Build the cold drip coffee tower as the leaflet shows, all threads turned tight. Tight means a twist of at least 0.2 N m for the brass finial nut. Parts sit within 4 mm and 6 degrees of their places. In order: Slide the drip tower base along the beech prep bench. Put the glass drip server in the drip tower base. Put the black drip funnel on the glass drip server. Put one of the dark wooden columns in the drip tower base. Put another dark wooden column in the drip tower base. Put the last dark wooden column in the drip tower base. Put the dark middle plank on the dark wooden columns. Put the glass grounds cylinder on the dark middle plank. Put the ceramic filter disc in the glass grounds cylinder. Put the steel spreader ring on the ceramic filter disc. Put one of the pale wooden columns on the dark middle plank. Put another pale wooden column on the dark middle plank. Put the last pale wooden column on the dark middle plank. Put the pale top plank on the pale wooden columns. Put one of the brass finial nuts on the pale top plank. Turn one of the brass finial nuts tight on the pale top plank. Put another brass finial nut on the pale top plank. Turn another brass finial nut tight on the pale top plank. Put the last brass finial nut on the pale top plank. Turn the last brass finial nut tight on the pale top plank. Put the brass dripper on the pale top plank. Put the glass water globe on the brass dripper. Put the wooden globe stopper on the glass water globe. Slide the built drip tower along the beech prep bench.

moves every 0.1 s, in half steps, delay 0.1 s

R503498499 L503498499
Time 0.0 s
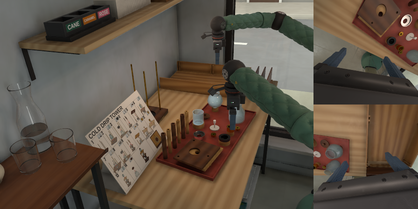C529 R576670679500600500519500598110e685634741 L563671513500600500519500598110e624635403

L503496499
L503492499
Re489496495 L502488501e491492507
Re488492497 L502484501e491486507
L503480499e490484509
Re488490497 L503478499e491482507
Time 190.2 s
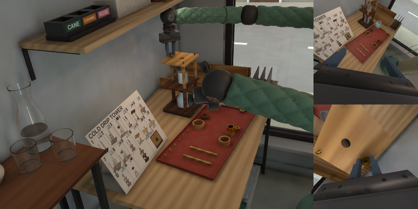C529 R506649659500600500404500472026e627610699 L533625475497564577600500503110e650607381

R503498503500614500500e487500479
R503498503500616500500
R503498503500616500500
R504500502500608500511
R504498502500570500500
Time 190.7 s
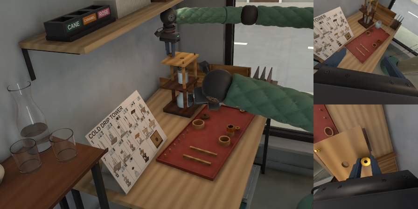C529 R506649659500600500434500575026e627610699 L533625475497564577600500503110e650607381

hold
R504498502
hold
hold
hold
R504496502500456500500
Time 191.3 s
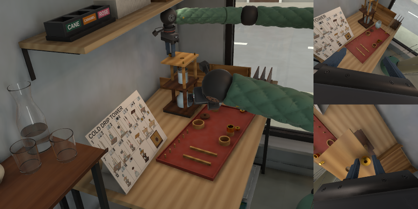C529 R506649659500600500442500582037e627611699 L533625475497564577600500503110e650607381

R504496502500410500500
R504496502499388502500
R504498502497388501500
R503498503500388500500
R502496501500388500500
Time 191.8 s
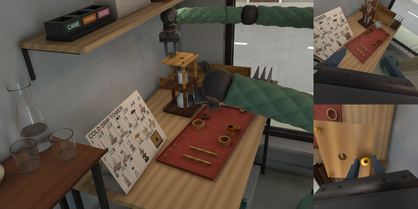C529 R507649659500600499401500514037e628610699 L533625476497564577600500503110e650607381

R502496501500388500500
R504496502500386500500
R504496502500388500500
R504496502500388500500
R504498502499386502500
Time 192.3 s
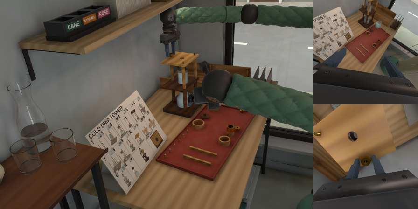C529 R506649659501600500444501417037e627608699 L533625476497564577600500503110e650607381

R504498502499388502500
R503498503500390500500
R504496502500388500500
R504496502500388500500
R504498502500386500500
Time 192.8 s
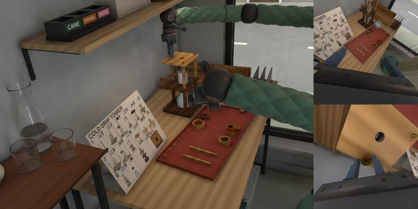C529 R506649659500600500532500405037e627608699 L533625476497564577600500503110e650607381

R504498502500388500500
R504498502500388500500
R503496503498388499500
R504496502498390499500
R504496502500386500500
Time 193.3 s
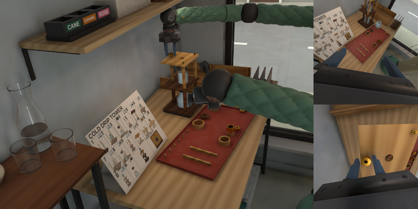C529 R506649659500600500599500487037e628607699 L533625476497564577600500503110e650607381

R504498502500386500500
R504498502500386500500
R504498502500388500500
R504496502500388500500
R501496503500388500500
